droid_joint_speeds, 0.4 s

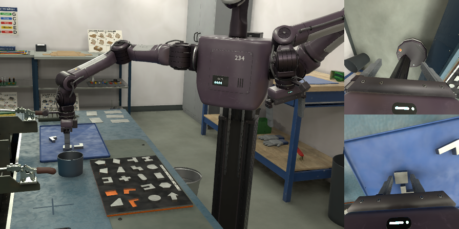R joints 92 101 -116 74 -66 6 -60, 250 -672 28, 0 0 -100, -82 -58 0, 48. L joints 164 46 -142 141 -73 49 -154, 267 234 281, -25 8 -96, 64 -73 -23, 110. Torso joints 686. Base. Camera 1620 348 621, -90 -35 -26, -37 93 4

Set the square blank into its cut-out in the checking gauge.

[-0.02, -0.03, -0.04, -0.02, 0.05, 0.03, 0.01, 0.92, 0.00, 0.00, 0.00, 0.00, 0.00, 0.00, 0.00, 0.00, 0.000, 0.000, 0.000, 0.000]
